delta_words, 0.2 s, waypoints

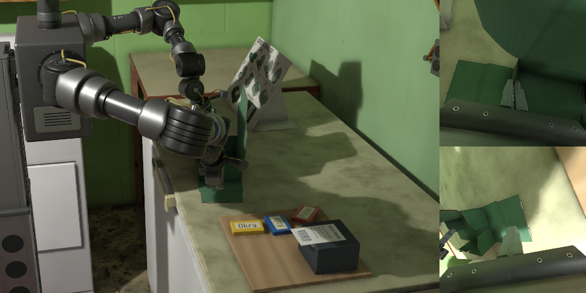R 11 815 1599, 14 84 52, -5 53 -85, 0. L 20 813 1949, 51 86 2, 3 0 -100, 1. Base. Camera 870, 1 40 92, 100 -1 0

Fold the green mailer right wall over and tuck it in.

R right 7 down 25 near 35 ccw 3 tipright 2 L right 1 down 14 away 1 tipleft 2 close 1 B500500500
